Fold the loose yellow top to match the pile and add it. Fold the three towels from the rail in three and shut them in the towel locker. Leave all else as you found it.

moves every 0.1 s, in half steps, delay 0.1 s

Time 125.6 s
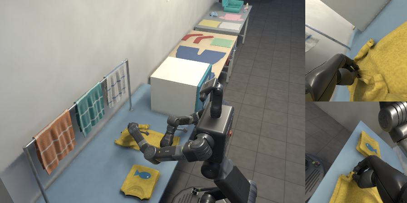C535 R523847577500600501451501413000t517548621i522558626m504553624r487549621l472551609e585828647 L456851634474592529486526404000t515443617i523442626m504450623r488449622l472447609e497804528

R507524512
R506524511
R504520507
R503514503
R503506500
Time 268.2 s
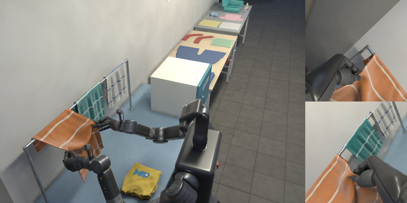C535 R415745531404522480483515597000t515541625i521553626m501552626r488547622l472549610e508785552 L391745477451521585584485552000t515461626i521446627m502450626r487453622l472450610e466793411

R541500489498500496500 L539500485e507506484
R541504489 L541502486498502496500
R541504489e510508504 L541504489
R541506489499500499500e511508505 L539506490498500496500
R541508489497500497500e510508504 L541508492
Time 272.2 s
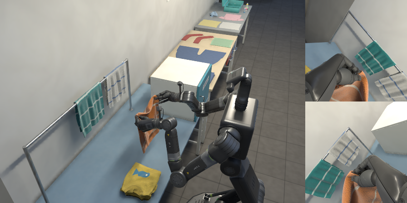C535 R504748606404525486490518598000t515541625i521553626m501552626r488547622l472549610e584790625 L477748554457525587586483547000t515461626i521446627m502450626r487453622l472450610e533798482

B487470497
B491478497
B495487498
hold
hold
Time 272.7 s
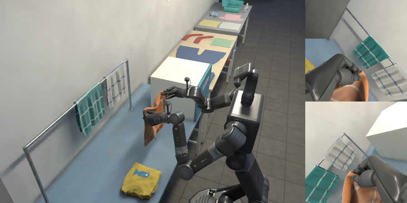C535 R515748616404525487491518598000t515541625i521553626m501552626r488547622l472549610e596790636 L487748564458525587587483547000t515461626i521446627m502450626r487453622l472450610e544798493

hold
hold
L506496503500502500500
hold
hold
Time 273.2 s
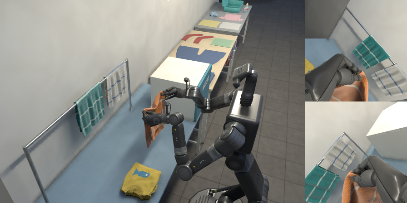C535 R514748615404526487491518598000t515541625i521553626m501552626r488547622l472549610e596790636 L486748564459525588587482546000t515461626i521446627m502450626r487453622l472450610e544798493

L501498499
hold
hold
hold
hold
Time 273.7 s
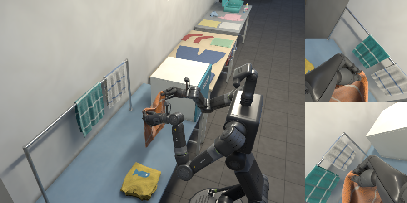C535 R514748615404526487491518598000t515541625i521553626m501552626r488547622l472549610e596790636 L486748564459525588587482546000t515461626i521446627m502450626r487453622l472450610e544798493

hold
hold
hold
hold
hold
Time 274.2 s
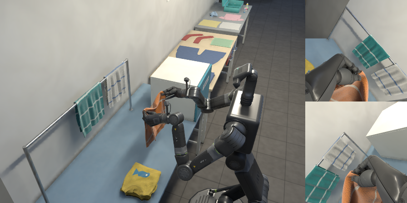C535 R514748616404526487491518598000t515541625i521553626m501552626r488547622l472549610e596790636 L486748564459525588587482546000t515461626i521446627m502450626r487453622l472450610e544798493

hold
hold
hold
hold
hold
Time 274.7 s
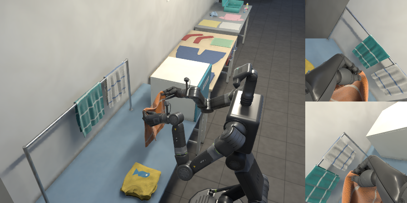C535 R514748615404526487491518598000t515541625i521553626m501552626r488547622l472549610e596790636 L486748564459525588587482546000t515461626i521446627m502450626r487453622l472450610e544798493

hold
hold
hold
hold
hold
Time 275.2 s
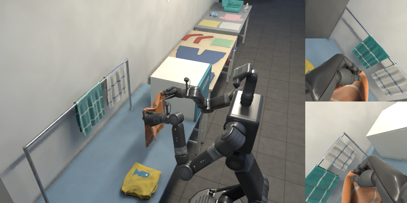C535 R514748615404526487491518598000t515541625i521553626m501552626r488547622l472549610e596790636 L486748564459525588587482546000t515461626i521446627m502450626r487453622l472450610e544798493

hold
hold
hold
hold
hold
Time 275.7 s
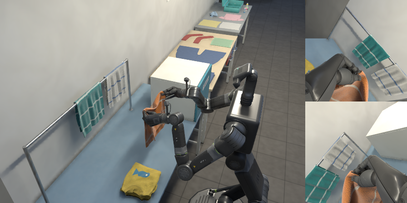C535 R514748615404526487491518598000t515541625i521553626m501552626r488547622l472549610e596790636 L486748564459525588587482546000t515461626i521446627m502450626r487453622l472450610e544798493

hold
hold
hold
hold
hold
R509502505 L509502503
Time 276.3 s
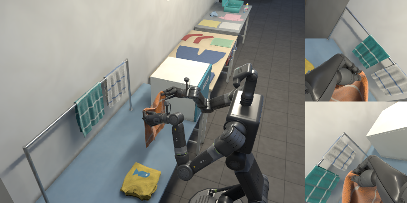C535 R514748615404526487491518598000t515541625i521553626m501552626r488547622l472549610e596790636 L486748564459525588587482546000t515461626i521446627m502450626r487453622l472450610e544798493

R516506515499498499500 L517506505499498499500
R526514525498498496500 L529514510498498496500
R532518530498496496500 L536518514498496496500
R536526534498496496500 L540526516497496494500
R538528536497496497500e558516532 L542528517497496494500
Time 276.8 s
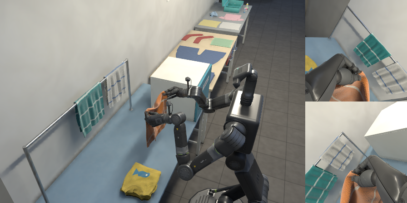C535 R517751619405528485490519598000t515541625i521553626m501552626r488547622l472549610e601792639 L490751565458527587586481547000t515461626i521446627m502450626r487453622l472450610e546800495

R538532533497496494500 L540532516497496494500
R533534529497496494500 L539536514497496494500
R533538526497496494500 L537538510497494494500
R530540520497496494500 L534540507497496494500e525518499
R530540517496496493500 L531540508497496494500e524516498
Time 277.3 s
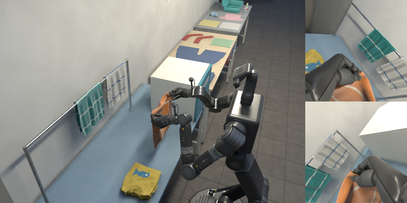C535 R526759627407531481487521597000t515542625i521553626m501552626r488547622l472549610e615796645 L499760569456531585583478551000t515461626i521446627m502450626r487453622l472450610e552804498

R527542512497496492500 L528542505496496493500e524516495
R524544509497498492500 L527544506495498490500e527516498
R523546508495500490500 L526546505495500490500e527514495
R521546504494500489500 L520546502495500490500e525514494
R518542501495500490500 L516542501495500490500e521514492
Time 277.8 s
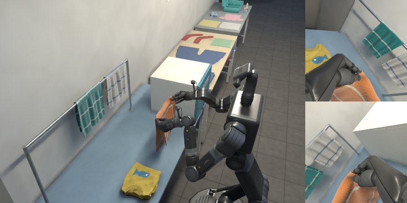C535 R532770630409536478487525596000t515542625i521553626m501552626r488547622l472549610e628799647 L505771571457536583581475553000t515461626i521446627m502450626r487453622l472450610e558808497

R513534498497500492500 L511536500497500492500e517510494
R508524497 L508526500498500493500
R504514498498500496500 L504514498498500496500
hold
hold
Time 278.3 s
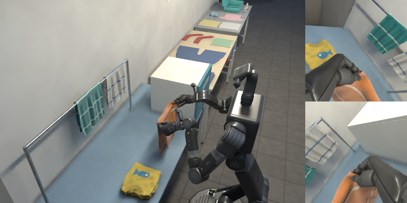C535 R535779630412541477488528595000t515542625i521553626m501552626r488547622l472549610e634801647 L508779571459541582579471554000t515461626i521446627m502450626r487453622l472450610e562811495

L501498499
hold
hold
hold
R500498497 L499500499
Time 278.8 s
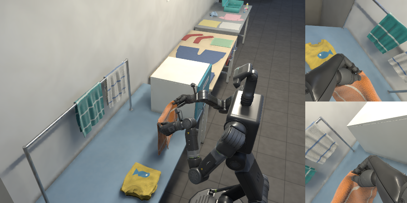C535 R535779631412541477488529595000t515542625i521553626m501552626r488547622l472549610e634801647 L508779571459541581579471554000t515461626i521446627m502450626r487453622l472450610e562811495

R498498496
hold
L500498497
hold
hold
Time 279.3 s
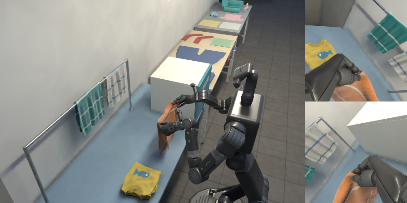C535 R535779630412541477488529595000t515542625i521553626m501552626r488547622l472549610e633801647 L508779571459541581579471554000t515461626i521446627m502450626r487453622l472450610e562811495

hold
hold
hold
hold
hold
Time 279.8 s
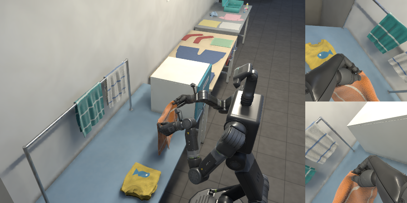C535 R535779630412541477488529595000t515542625i521553626m501552626r488547622l472549610e633801647 L508779571459541581579471554000t515461626i521446627m502450626r487453622l472450610e562811495

hold
hold
hold
hold
hold
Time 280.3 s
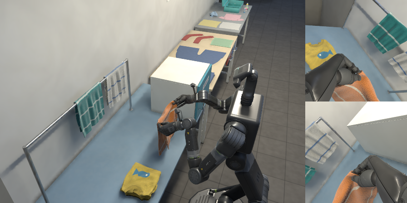C535 R535779630412541477488529595000t515542625i521553626m501552626r488547622l472549610e633801647 L508779571459541581579471554000t515461626i521446627m502450626r487453622l472450610e562811495

hold
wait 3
R500504500499500499500 L499504499499500499500
R497512503498500496500 L496512499498500496500
R493522504497500492500 L490522499497500492500
R489528506494500489500 L487526499495500487500
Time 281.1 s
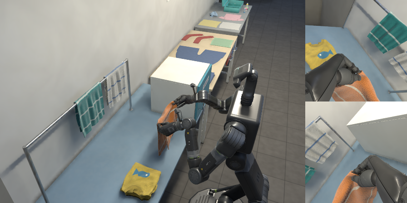C535 R534780630412542477489529595000t515542625i521553626m501552626r488547622l472549610e633801647 L508780571460542581579471554000t515461626i521446627m502450626r487453622l472450610e562811495

R486532506493500488500e492496500 L483530503494500486500e483490495
R480534509492500485500 L480532506492500485500e469482490
R476532511492500482500 L476532508491498483500e467480497
R472530512491500480500 L471530508491498480500e474484514
R468526514491500480500 L466526512492500479500e477484522
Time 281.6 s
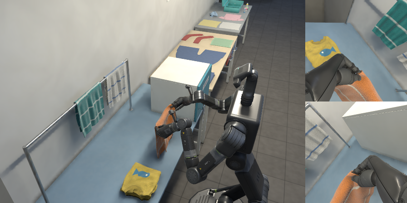C535 R530789633418551474493536593000t515542625i521553626m501552626r488547622l472549610e629800647 L503789573465552578574464557000t515461626i521446627m502450626r487453622l472450610e557808495

R467526515491500480500 L465526514491500480500e467478518
R467524515492500479500 L467524515491500480500e459472511
R467524515492500479500 L465526514491500480500e462472514
R465524514491500480500 L465524514492500479500e470476521
R468526514491500480500 L466526512491500480500e469472518
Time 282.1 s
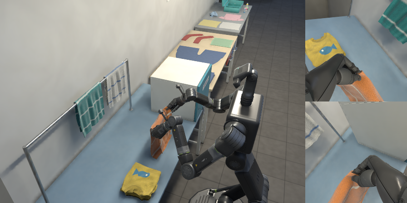C535 R523795636427561470499543590000t515542625i521553626m501552626r488547622l472549610e621798646 L496795576474561575568457559000t515461626i521446627m502450626r487453622l472450610e550803498

R468526514491500480500 L468526514491500480500e464468512
R468524514492500479500t507545472 L466526512489500479500e465466514
R468524514492502479500 L466526512489500479500e465466517
R468524514491502480500 L468524514491500480500e465462517
R467526515491500480500 L468524514491500480500e468462519
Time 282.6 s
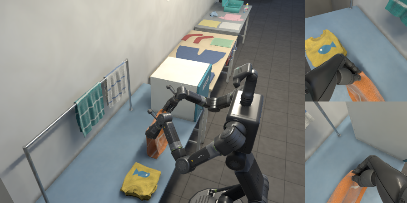C535 R515803640438570465507549587000t515542625i521553627m501552626r488547622l472549610e611794645 L488803580486571569560451563000t515461626i521446627m502450626r487453622l472450610e543796503

R467524515489500479500 L466524512492500479500e468460522
R467522515492500479500 L468524514491500480500e467456524
R467522515491500480500 L465524514491500480500e465450522
R465524517492500482500 L464522515491500480500e467444529
R465522517492500482500 L462522514492500482500e476448538
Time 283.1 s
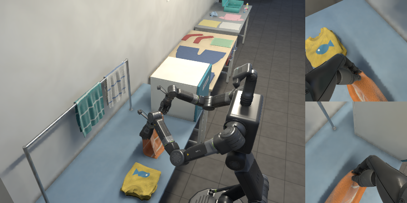C535 R506810644452577458516555582000t515543625i522553627m501552626r488547622l472549610e598787642 L479810584499577563551446567000t515461626i521446627m502450626r487453622l472450610e533783509

R467520515494500483500 L466518512492500485500
R471516514492500485500 L471516511492500485500
R478512509495502487500 L478512509494500489500
R485506508497502492500 L483508506497500492500
R492502503 L493504502498500496500
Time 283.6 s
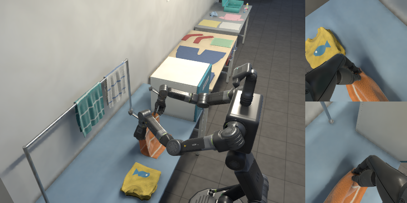C535 R499815647462580454523557579000t515543625i522554627m501552626r488547622l472549610e589779639 L472815587509580559544444570000t514461626i521446627m502450626r487453622l472450610e531775517

R499500501499500499500
hold
hold
hold
hold
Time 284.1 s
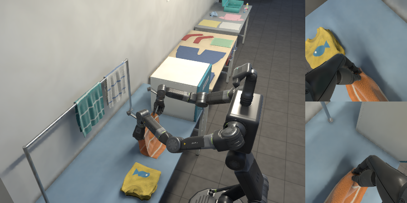C535 R498816647463580453524557578000t515543625i522554627m501552626r488547622l472549610e587777638 L471815587511580558543443570000t514461626i521446627m502450626r487453622l472450610e530773519

hold
R504496498
hold
hold
hold
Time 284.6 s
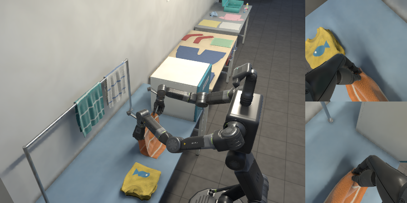C535 R498816647463580453524557578000t515543625i522554627m501552626r488547622l472549610e587777638 L471816587511580558543443570000t514461626i521446627m502450626r487453622l472450610e530773519

hold
hold
hold
hold
hold
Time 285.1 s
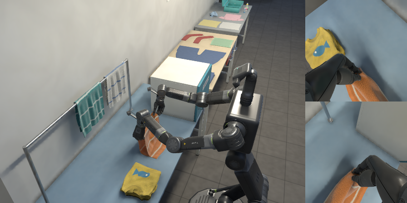C535 R498816647463580453524557578000t515543625i522554627m501552626r488547622l472549610e587777638 L471816587511580558543443570000t514461626i521446627m502450626r487453622l472450610e530773519

hold
hold
hold
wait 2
R504490498 L501490499
R504482498 L501480499
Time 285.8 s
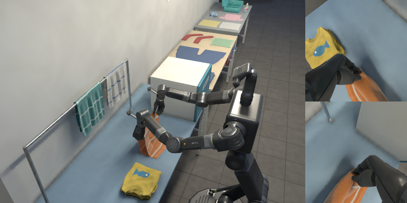C535 R498816647463580453524557578000t515543625i522554627m501552626r488547622l472549610e587777638 L471816587511580558543443570000t514461626i521446627m502450626r487453622l472450610e530773519

R504470498501500501500 L504470498
R504464498 L506464497500500503500
R507462496503500503500 L507462496
R510464495503500503500 L508462494502498504500
R511472494503500503500 L511472494
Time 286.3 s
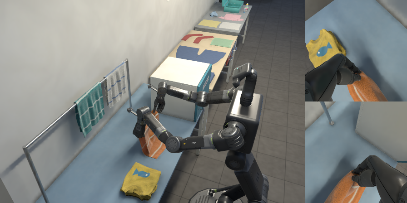C535 R499809647462580454524556579000t515543625i522554627m501552626r488547622l472549610e587776639 L471809587509581558544444570000t514461626i521446627m502450626r487453622l472450610e530772519

R514480494503500503500 L514480494502500504500
R521490489503500503500 L521490489502500504500e496510475
R529496486503500506500 L529496486503500506500e494514459
R540500480502500507500 L542502479503500506500e498524452
R549502477502500507500 L549502477503500506500
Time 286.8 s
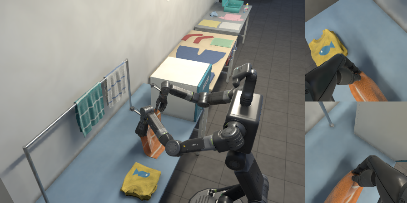C535 R503806645459580456522555581000t515543625i522554627m501552626r488547622l472549610e591780641 L476806585506580560545444570000t514461626i521446627m502450626r487453622l472450610e529774513

R553504476503500506500 L553504476503500506500
R552506477504500507500 L552504477504500507500
R549510477503500508500 L549510477503502508500
R547516479503500508500e551532510 L549516477503502508500
R547522479503500508500 L547524476503500508500
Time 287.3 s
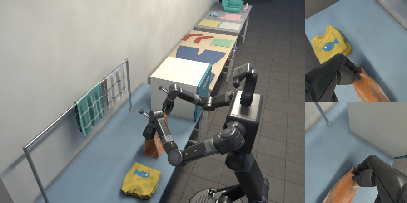C535 R514808640454578458518554582000t515543625i522554627m501552626r488547622l472549610e602790643 L487808580501578562549446568000t515461626i521446627m502450626r487453622l472450610e532783503

R549528477504500507500 L549528477504500507500
R549532477503498508500 L547532479504500507500
R547534479503498508500 L545532479504500507500
R543536480 L543536480503500506500
R541536483502500504500 L542536482502500504500e523524464
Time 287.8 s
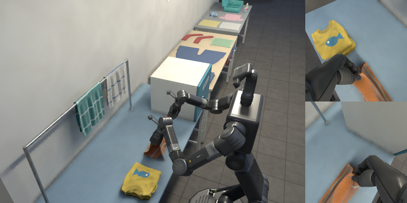C535 R525815635449576460514553584000t515543625i522554627m501552626r488547622l472549610e616798643 L498815575496576565552446566000t515461626i521446627m502450626r487453622l472450610e538792493

R539538482 L540540480502500504500
R539542482503500503500 L538540480
R538542483 L536542482500500503500
R535544483501500501500 L535542483e535528478
R532542486 L531544485501500501500
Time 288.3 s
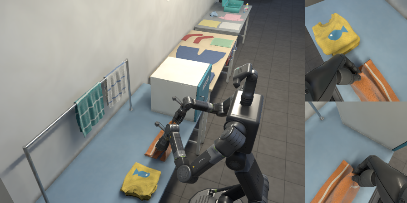C535 R534825631447576462513552584000t515543625i522554627m501551626r488547622l472549610e628804642 L507825571494576565554447566000t515461626i521446627m502450626r487453622l472450610e544798485

R528544488 L528542488
R527542489e535508497 L526544486499500499500
R524542489498500496500 L525544488497500497500
R524542489497500494500 L522544488497500494500
R520544491497500494500 L520542491497500494500
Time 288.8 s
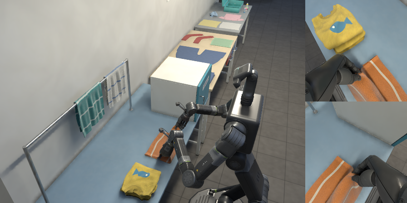C535 R541836628448576461514552584000t515543625i522554627m501551626r488547622l472549610e636806640 L514836568495576565553447566000t515461626i521446627m502450626r487453622l472450610e551803481

R517540494497502494500 L514538491497500494500
R511536497497500494500 L511536494497500494500
R504530498498500493500 L504532498498500493500
R500530500497500492500 L500530500497500492500
R496524502495500490500 L494524500495500490500
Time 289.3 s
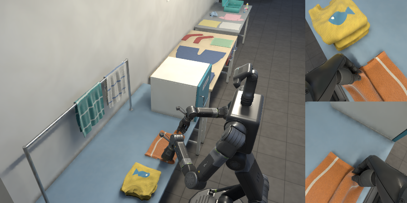C535 R543846627453578459517554583000t515543625i522554627m501552626r488547622l472549610e639808638 L516846567499578563550446567000t515461626i521446627m502450626r487453622l472450610e555805481

R494520503495500490500 L493520502495500490500
R493516504497500492500 L492516503497500492500
R490514505 L490514505497500494500e490494510
R487510505498500496500 L487510505498500496500
R486508506498502496500 L486508503
